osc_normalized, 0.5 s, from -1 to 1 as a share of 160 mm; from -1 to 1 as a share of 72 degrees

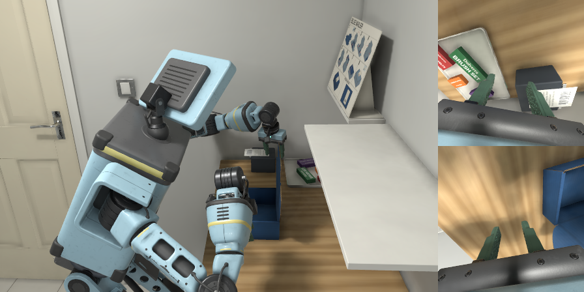R 403 -122 135, 25 18 -95, 1 98 19, 40. L 509 465 121, 14 20 -97, -89 46 -3, 59. Base. Camera 414 -1124 865, -8 91 -41, 100 7 -4

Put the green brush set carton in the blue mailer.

[0.000, 0.000, 0.000, 0.000, 0.000, 0.000, 0.27, 0.392, -0.015, -0.029, -0.002, 0.010, 0.289, -0.08, 0.000, 0.000, 0.000]
